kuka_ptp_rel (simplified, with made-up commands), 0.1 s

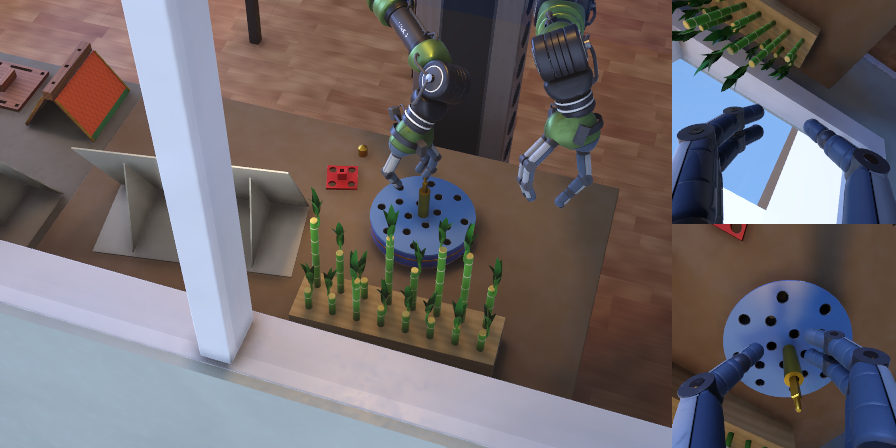R joints -48 4 78 -38 -83 -90, 392 35 139, -6 0 -100, -79 61 5, 40, tips 0 -29 146, 12 28 147, -12 28 147. L joints 10 5 115 -26 -101 -74, 562 326 380, 55 -12 -83, -34 87 -35, 40, tips 0 29 145, 12 -28 147, -12 -28 147. Torso joints 840. Base. Camera 1700 464 1602, -59 -27 -76, -39 92 -2

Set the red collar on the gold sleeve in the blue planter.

R: PTP_REL {A1 2.17, A2 -2.38, A3 1.10, A4 0.10, A5 -0.30, A6 2.81}
R: GRIP(39.4)
